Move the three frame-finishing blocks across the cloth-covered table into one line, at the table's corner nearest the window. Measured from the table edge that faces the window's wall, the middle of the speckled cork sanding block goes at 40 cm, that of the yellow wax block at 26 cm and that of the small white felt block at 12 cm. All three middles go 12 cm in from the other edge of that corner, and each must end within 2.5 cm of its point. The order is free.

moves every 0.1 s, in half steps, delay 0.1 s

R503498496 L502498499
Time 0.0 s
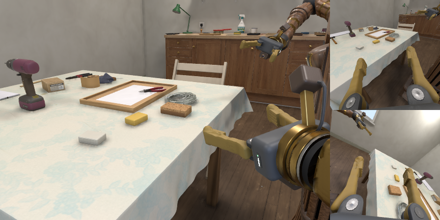C520 R576524461432507427429467563100e670482538 L526539341477513596595479525100e617537283

Le475478489
L503498498e475452480
R503500498 Le474430474
Le469424474
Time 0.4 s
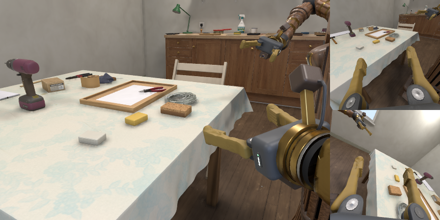C520 R576524461432507427429467563100e669481538 L526538341477513596594479525100e617534282

Le466420476
Le459420480
L502500499e456424483
Le454424487
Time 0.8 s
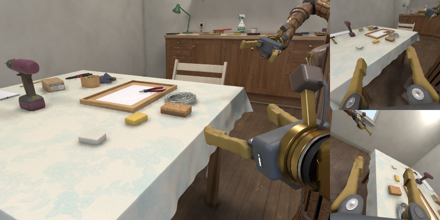C520 R576524461432507427429467563100e669482538 L526538341477513596595479525100e616520278

Le451430491
Re470490496 Le449430494
Le448434497
Le447436500
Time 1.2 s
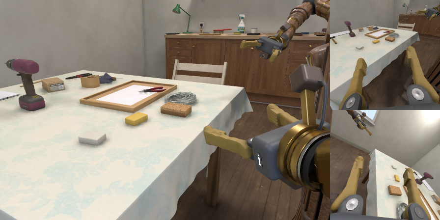C520 R576524461432507427430467563100e669481538 L526539341477513596594479525100e613507277

Le440438504
Le439442507
Le439446509
Le440450511
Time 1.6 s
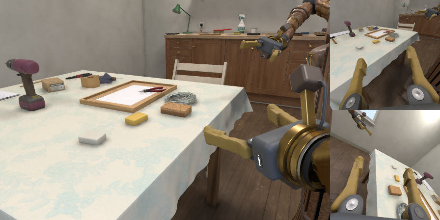C520 R576524461432507427430467563100e669481538 L526539341477513596594479525100e607495278

Le439452514
Le435456516
Le436458517
L501502511497498499500
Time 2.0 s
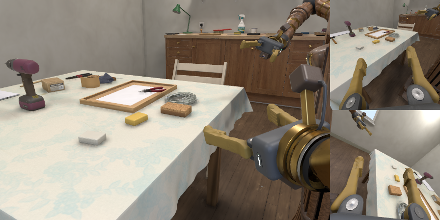C520 R576524461432507427430467563100e669481538 L526539341477513596594479525100e601485280

L500508528495496498500
L496514558491492496500
L492520585485488494500
L491526606482484492500
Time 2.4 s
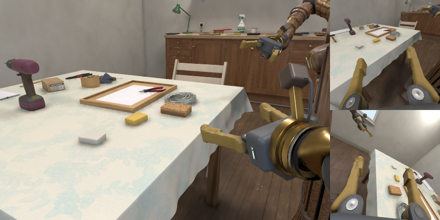C520 R576524461432507427430467563100e669481538 L525540346475516595594479528100e597480282

L490530618479484491500
L489530623479482491500
L490530625479482491500
L491530620479482491500
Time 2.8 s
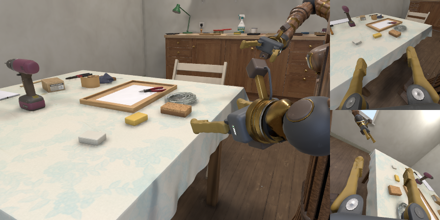C520 R576524461432507427430467563100e669481538 L522546369466530589589478541100e593483281

L494528611479482491500
L492528608481484490500
L493528614479484491500
L492530621479484491500
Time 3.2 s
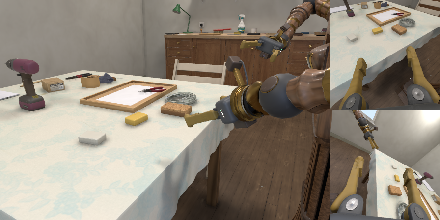C520 R576524461432507427430467563100e669481538 L521551390460542581582479552100e582498281

L490530625478482494500
L488530626478480494500
L490530625479480491500
L491528627479480491500
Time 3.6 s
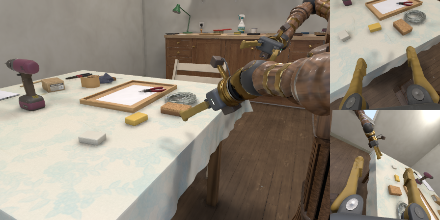C520 R576524461432507427430467563100e669481538 L518557412454555570575483564100e555510295

L491528627479482491500
L491530627479482491500
L491530627479482491500
L491530627479482491500
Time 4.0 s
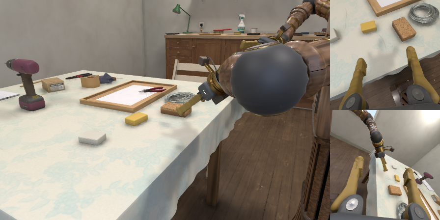C520 R576524461432507427430467563100e669481538 L516563435450566556566487574100e533516325

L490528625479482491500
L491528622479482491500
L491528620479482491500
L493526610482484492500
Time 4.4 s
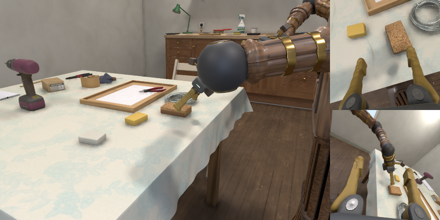C520 R576524461432507427430467563100e669481538 L514568458449575541557494582100e526517357

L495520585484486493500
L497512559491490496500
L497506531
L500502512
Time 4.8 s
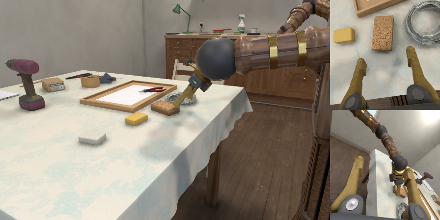C520 R576524461432507427430467563100e669481538 L513572473449581530550500586100e529517380

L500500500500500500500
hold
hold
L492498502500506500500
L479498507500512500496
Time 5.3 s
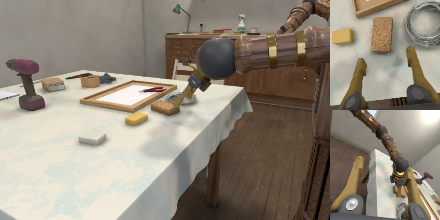C520 R576524461432507427430467563100e669481538 L513572474449581529550500587100e530517382

L464498513500520500500
L453500519501526502497
L447508525501532502500
L445520529503534501495
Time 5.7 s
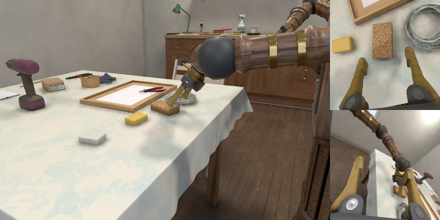C520 R576524461432507427430467563100e669481538 L508572476452581533557500582094e529516381

L455534530503528501500
L467542528501520502500
L480540522
L488532516
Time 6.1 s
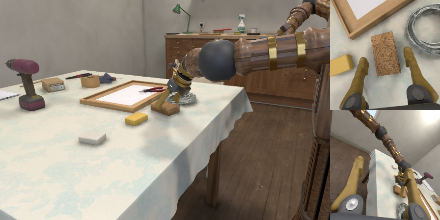C520 R576524461432507427430467563100e669481538 L498576481458580542571500570089e530519383

L497518506
hold
hold
L505498497500500500463
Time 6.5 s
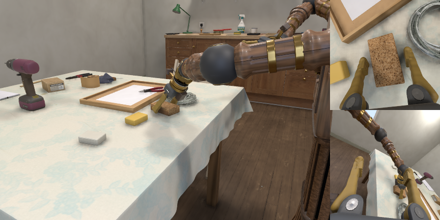C520 R576524461432507427430467563100e669481538 L496582484459580544573500568089e531521385

hold
hold
hold
hold
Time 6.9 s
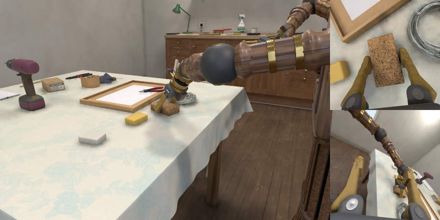C520 R576524461432507427430467563100e669481538 L496582484459580544573500568068e531521385

hold
hold
L503486496
L503472496
L501452490
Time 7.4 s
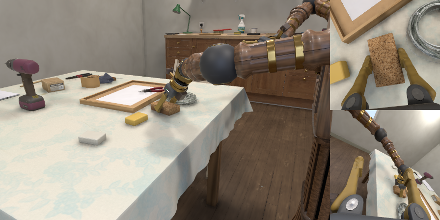C520 R576524461432507427429467563100e669481538 L496581484459580544573500568061e531521385

L503442485
L502446483
L502458483
L502476487e503508510
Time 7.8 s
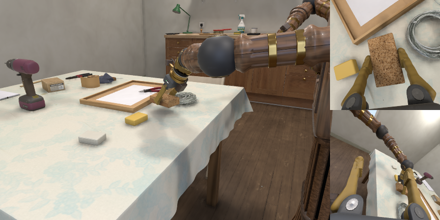C520 R576524461432507427429467563100e669481538 L495573483459580544573500568061e530516383

Le506512510
hold
L503496498
hold
L504496495
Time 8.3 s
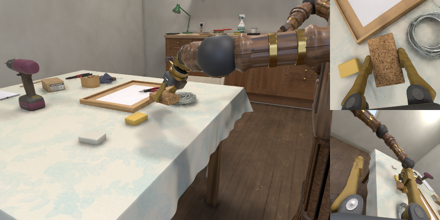C520 R576524461432507427429467563100e669481538 L495570481459580544573500568061e529515381

L501496481500498500500
L497492463500496500500
L492486436500492500500
L486482414500488500500
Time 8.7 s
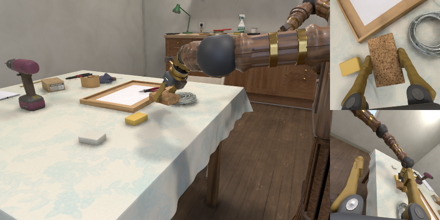C520 R576524461432507427429467563100e669481538 L495570479459580543573500569061e528515379

L482484395500486500500
L481488385500484500500
L480492378499484498500
L480496378499482498500e501510419
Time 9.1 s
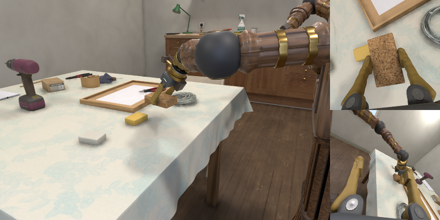C520 R576524461432507427429467563100e669481538 L491567462455580540567500574061e526513363

L480498378499482498500
L480502378500482500500
L481512380500484500500
L483526388498484501500
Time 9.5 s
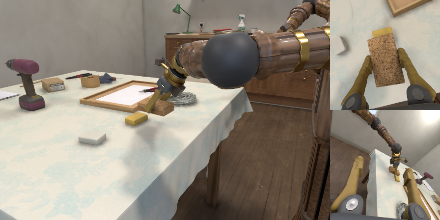C520 R576524461432507427429467563100e669481538 L487566441452580536559499581061e526513345

L486550414497486499500
L491568443497490499500
L498568471
L502552487500498500500
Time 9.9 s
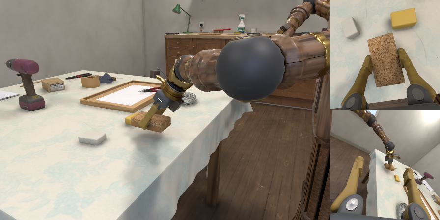C520 R576524461432507427429467563100e669481538 L484572425449580531552500585061e529515333

L504532495
L503516498500500500539
hold
hold
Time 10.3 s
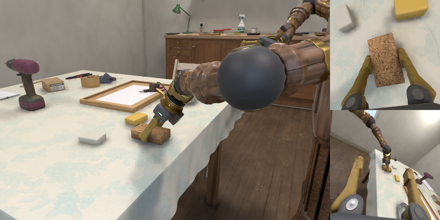C520 R576524461432507427429467563100e669481538 L483582423449580530551500586062e530518333

L503500498
hold
hold
hold
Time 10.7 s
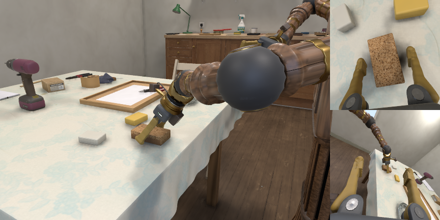C520 R576524461432507427430467563100e669481538 L483582423449580530551500586100e530518333

hold
hold
hold
L506496499
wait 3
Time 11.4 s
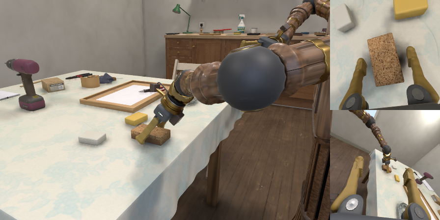C520 R576524461432507427430467563100e669481538 L484582423449580530551500586100e530518333

L503480498
L503458501
L497428515501502502500e490484524
L492416534500506500500
L482432570500510500500
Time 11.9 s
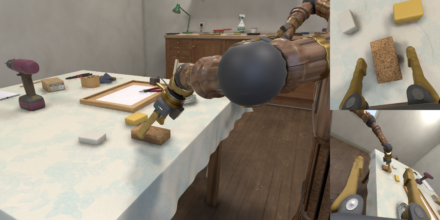C520 R576524461432507427430467563100e669481538 L483576424449580530551500586100e530515333

L474460597500512500500
L471494612500514500500
L472514610501512502500
L478526588501510502500
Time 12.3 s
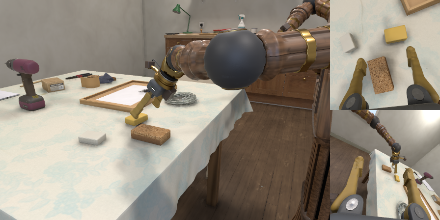C520 R576524461432507427430467563100e669481538 L480567436451580533556500583100e526512346

L486526561501508502500
L494518531
L500508512
hold
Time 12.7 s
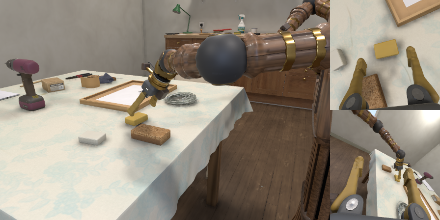C520 R576524461432507427430467563100e669481538 L475571452453580537561500579100e526514358

hold
hold
L497510504
L491522508
L483538514
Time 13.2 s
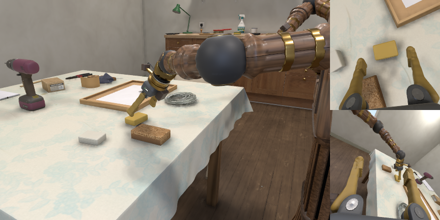C520 R576524461432507427430467563100e669481538 L475572453452580537561500579100e526515359

L479542516
L482540517
L486528512
L494516506
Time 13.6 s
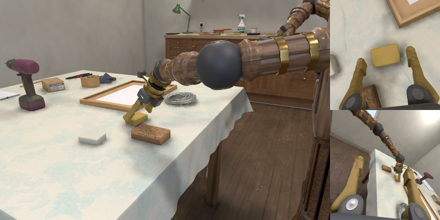C520 R576524461432507427430467563100e669481538 L471579456453580537561500579100e526518365

hold
hold
L505498497500500500463
hold
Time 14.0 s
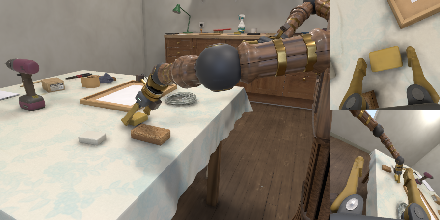C520 R576524461432507427430467563100e669481538 L469582457453580537561500579100e527519367

hold
hold
hold
hold
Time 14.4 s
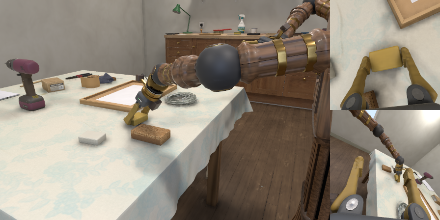C520 R576524461432507427430467563100e669481538 L469582457453580537561500579075e527519367

L505494497
L505484497
L504470495
L504454491e502498512
L504444486
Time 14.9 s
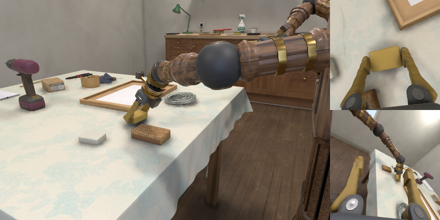C520 R576524461432507427429467563100e669481538 L469579457452580537561500579075e527518367

L505446484
L505456484
L505474488
hold
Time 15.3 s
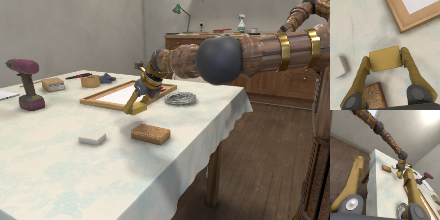C520 R576524461432507427430467563100e669481538 L469571455453580537561500579075e526515363

hold
hold
L503494480
L503490460500498500500
L502486430500496500500
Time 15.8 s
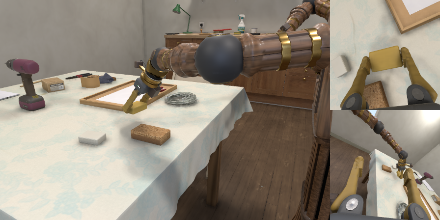C520 R576524461432507427429467563100e669481538 L469570454453580537561500579075e526514362

L501482408500494500500
L497484389500494500500
L497486380500494500500
L498492375500494500500
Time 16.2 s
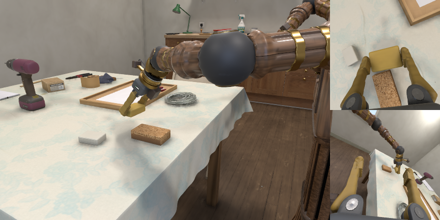C520 R576524461432507427429467563100e669481538 L468567439451580536559500581075e526513348

L498494375500492500500
L497496373499492498500
L497500373499492498500e526506432
L498510375499492498500e530510435
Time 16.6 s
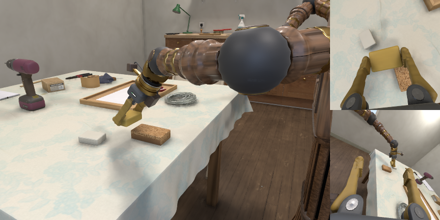C520 R576524461432507427429467563100e669481538 L467566417450579534555500583075e531511329

L499524384500492500500
L499548409
L501568437498496501500
L502570467
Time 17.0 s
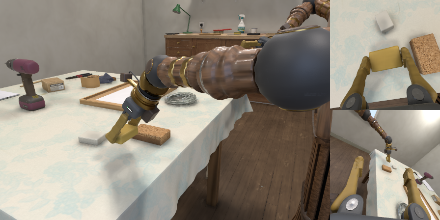C520 R576524461432507427429467563100e669481538 L466570397448580532552499586075e538512315

L503556485
L505532497
L504516500500500500525
hold
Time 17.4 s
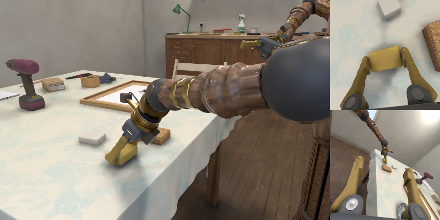C520 R576524461432507427429467563100e669481538 L466581393448580530551500586075e539515314

hold
hold
hold
hold
L502478499
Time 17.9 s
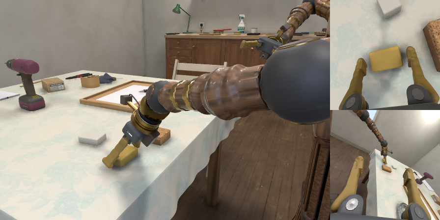C520 R576524461432507427430467563100e669481538 L466582393448580530551500586100e538515314

L501456502
L490428515501494502500
L475416533501490502500
L452432561501486502500e451498589
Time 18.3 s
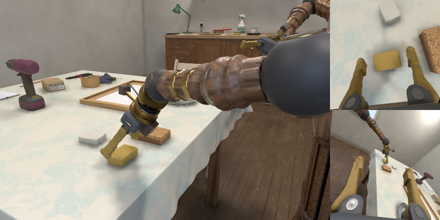C520 R576524461432507427430467563100e669481538 L465575393448580530550500587100e538513314

L434460583501484502500
L428496593501482502500
L431516589501482502500
L444524573501486502500
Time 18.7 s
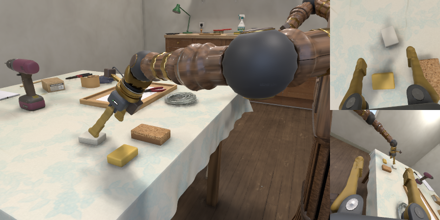C520 R576524461432507427430467563100e669481538 L453567408444579525540500591100e531512329

L462524551501490502500
L481516527499494503500
hold
L503502501
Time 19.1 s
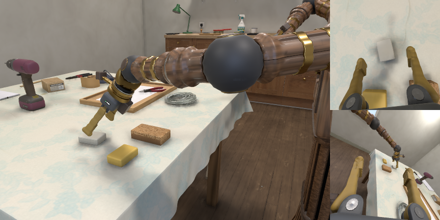C520 R576524461432507427430467563100e669481538 L446571417442579521535500594100e527514345

hold
hold
L498510501
L489522504500500500476
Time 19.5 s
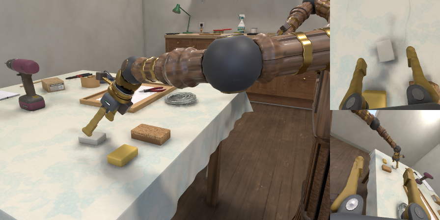C520 R576524461432507427430467563100e669481538 L446572418442579521535500594100e527514345

L479536507
L475540509
L479538507
L487528505
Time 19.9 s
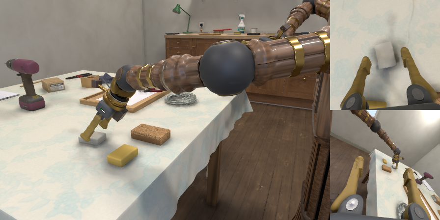C520 R576524461432507427430467563100e669481538 L441578419442579521535500594076e526517351

L495514503
hold
hold
L508498498500500500463
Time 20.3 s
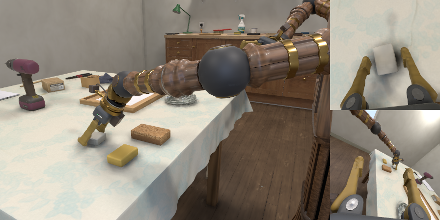C520 R576524461432507427430467563100e669481538 L439581420442579521535500594076e526519355

hold
L508496498
hold
hold
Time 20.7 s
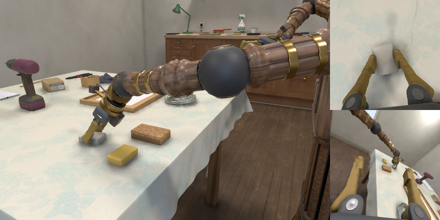C520 R576524461432507427430467563100e669481538 L439582420442579521535500594041e526519355

hold
L507494496
L507484496
L509470495
L509454491
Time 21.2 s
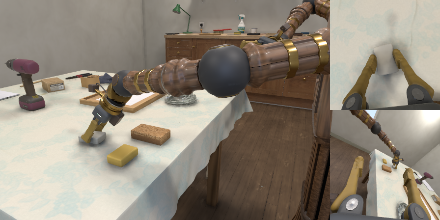C520 R576524461432507427429467563100e669481538 L439580420442579521535500594040e526519355

L508442486
L509446483
L509456483
L508474486
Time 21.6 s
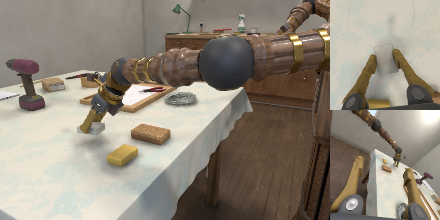C520 R576524461432507427429467563100e669481538 L439571418442579521535500594040e526515352

hold
hold
hold
L509494479501502502500
L513488458501504502500
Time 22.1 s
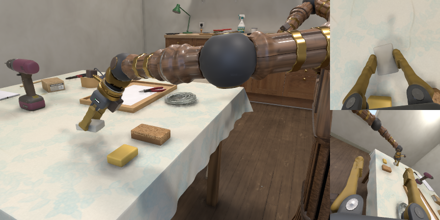C520 R576524461432507427429467563100e669481538 L439569417442579521535500594040e526513350

L518484426500506500500e508508457
L520482401500508500500e513510438
L524484383500510500500
L525486373500512500500
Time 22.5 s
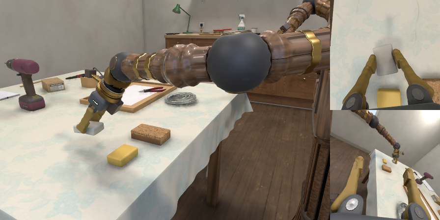C520 R576524461432507427429467563100e669481538 L441568409442578523537500593040e528513338

L528494370500512500500
L526498371500512500500
L526506371502512499500
L525516373501510497500
